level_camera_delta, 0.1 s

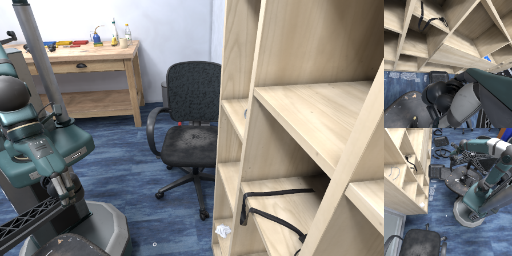R -325 396 377, -15 99 3, 76 14 -64, 83, tips 15 -2 125, 21 96 126, 4 96 125. Camera 486, -1 52 85, 100 1 0

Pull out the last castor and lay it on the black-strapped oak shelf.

R499509501500500500499t500500500m500500500
